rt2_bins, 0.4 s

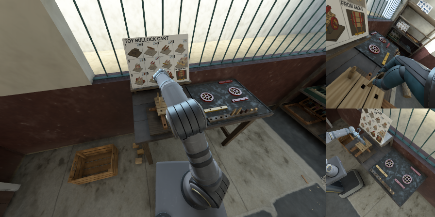R 546 60 963, 20 5 -98, 18 -98 -1, 3, tips 13 26 104, 14 45 106, 6 38 53. Base. Camera 17 157 1448, 65 -2 -76, -3 -100 0

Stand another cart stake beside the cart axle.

0 132 131 125 128 128 128 254 128 128 128 128 128 128 128 128 128 128 128 128
